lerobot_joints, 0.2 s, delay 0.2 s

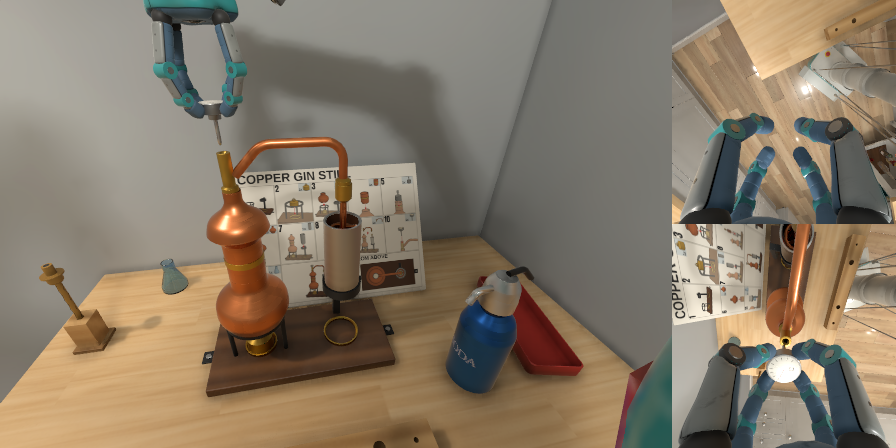R joints 81 44 -61 89 90 -101 -52, 496 -172 431, 0 -1 -100, -38 93 -1, 28, tips 0 -20 123, 20 0 123, 0 21 123, -21 0 123. L joints 80 60 -49 112 -78 108 -29, 403 226 500, 1 0 -100, -17 -99 -1, 32, tips 0 23 123, 22 0 123, 0 -23 123, -23 0 123. Torso joints 613. Base. Head -40 30. Camera 145 -58 472, 66 -56 -50, -64 -77 0
{"right_j1.pos": 81.5, "right_j2.pos": 44.4, "right_j3.pos": -60.8, "right_j4.pos": 88.7, "right_j5.pos": 89.8, "right_j6.pos": -100.5, "right_j7.pos": -52.0, "right_grip.pos": 22, "right_thumb_x.pos": 0.0, "right_thumb_y.pos": -19.9, "right_thumb_z.pos": 123.1, "right_index_x.pos": 19.7, "right_index_y.pos": 0.0, "right_index_z.pos": 123.3, "right_middle_x.pos": 0.0, "right_middle_y.pos": 21.1, "right_middle_z.pos": 122.9, "right_ring_x.pos": -21.3, "right_ring_y.pos": 0.0, "right_ring_z.pos": 123.1, "left_j1.pos": 79.6, "left_j2.pos": 60.0, "left_j3.pos": -49.3, "left_j4.pos": 111.7, "left_j5.pos": -78.4, "left_j6.pos": 107.9, "left_j7.pos": -29.1, "left_grip.pos": 25, "left_thumb_x.pos": 0.0, "left_thumb_y.pos": 22.9, "left_thumb_z.pos": 123.2, "left_index_x.pos": 22.5, "left_index_y.pos": 0.0, "left_index_z.pos": 123.3, "left_middle_x.pos": 0.0, "left_middle_y.pos": -22.5, "left_middle_z.pos": 123.2, "left_ring_x.pos": -22.7, "left_ring_y.pos": 0.0, "left_ring_z.pos": 122.9, "t1.pos": 613.2, "forward.pos": 0.0, "left.pos": 0.0, "turn_left.pos": 0.0, "pan.pos": -40.1, "tilt.pos": 30.1}

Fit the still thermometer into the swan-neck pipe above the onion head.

{"right_j1.pos": 81.2, "right_j2.pos": 44.6, "right_j3.pos": -60.8, "right_j4.pos": 89.3, "right_j5.pos": 89.8, "right_j6.pos": -100.5, "right_j7.pos": -51.7, "right_grip.pos": 10, "right_thumb_x.pos": 0.0, "right_thumb_y.pos": -11.8, "right_thumb_z.pos": 119.7, "right_index_x.pos": 5.4, "right_index_y.pos": 0.0, "right_index_z.pos": 116.8, "right_middle_x.pos": 0.0, "right_middle_y.pos": 7.9, "right_middle_z.pos": 117.3, "right_ring_x.pos": -8.1, "right_ring_y.pos": 0.0, "right_ring_z.pos": 117.4, "left_j1.pos": 79.6, "left_j2.pos": 60.0, "left_j3.pos": -49.3, "left_j4.pos": 111.7, "left_j5.pos": -78.4, "left_j6.pos": 107.9, "left_j7.pos": -29.0, "left_grip.pos": 25, "left_thumb_x.pos": 0.0, "left_thumb_y.pos": 23.0, "left_thumb_z.pos": 123.2, "left_index_x.pos": 22.6, "left_index_y.pos": 0.0, "left_index_z.pos": 123.2, "left_middle_x.pos": 0.0, "left_middle_y.pos": -22.7, "left_middle_z.pos": 123.2, "left_ring_x.pos": -22.8, "left_ring_y.pos": 0.0, "left_ring_z.pos": 122.9, "t1.pos": 613.2, "forward.pos": 0.0, "left.pos": 0.0, "turn_left.pos": 0.0, "pan.pos": -40.0, "tilt.pos": 30.1}
